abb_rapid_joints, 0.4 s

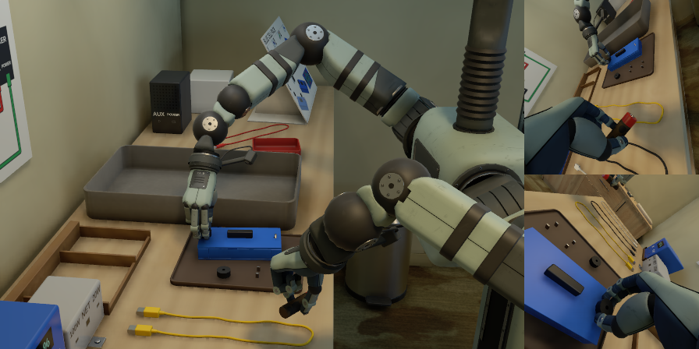R joints 128 24 39 93 11 -32 -77, 527 -64 49, 0 0 -100, 25 97 -1, 18, tips 13 24 104, 20 55 105, 5 55 105, -8 34 49. L joints 151 81 58 128 68 -25 -83, 380 267 111, 0 0 -100, -64 77 0, 5, tips 13 -27 104, 13 -52 105, 5 -38 53, -8 -37 47. Torso joints 556. Base. Camera 470 987 630, -5 -91 -40, -100 5 1
T_ROB_R: MoveAbsJ [128.1,23.9,39.3,93.2,11.4,-32.2,-77.2], vmax, fine, tool0;
T_ROB_R: g_MoveTo 18.0;
T_ROB_R: Set_thumb [12.7,24.4,103.8];
T_ROB_R: Set_index [20.1,54.9,105.0];
T_ROB_R: Set_middle [4.8,55.2,105.0];
T_ROB_R: Set_ring [-8.3,33.8,48.9];
T_ROB_L: MoveAbsJ [151.5,81.1,57.7,128.0,68.0,-24.6,-82.7], vmax, fine, tool0;
T_ROB_L: g_MoveTo 4.8;
T_ROB_L: Set_thumb [13.4,-27.5,103.9];
T_ROB_L: Set_index [12.9,-51.9,104.7];
T_ROB_L: Set_middle [5.4,-37.9,52.6];
T_ROB_L: Set_ring [-8.4,-36.6,46.6];
Set_torso [555.6];
Set_base [0.0,0.0,0.0];

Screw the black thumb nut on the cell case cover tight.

T_ROB_R: MoveAbsJ [133.6,20.8,44.3,108.4,31.3,0.4,-31.2], vmax, fine, tool0;
T_ROB_R: g_MoveTo 3.3;
T_ROB_R: Set_thumb [13.9,35.7,100.6];
T_ROB_R: Set_index [19.5,50.4,104.0];
T_ROB_R: Set_middle [4.6,48.7,102.9];
T_ROB_R: Set_ring [-8.3,34.3,48.3];
T_ROB_L: MoveAbsJ [151.5,81.0,57.7,127.9,68.0,-24.7,-82.8], vmax, fine, tool0;
T_ROB_L: g_MoveTo 0.0;
T_ROB_L: Set_thumb [14.8,-42.9,98.4];
T_ROB_L: Set_index [15.2,-37.9,99.4];
T_ROB_L: Set_middle [5.4,-37.9,52.5];
T_ROB_L: Set_ring [-8.4,-36.6,46.7];
Set_base [0.0,-0.1,0.0];
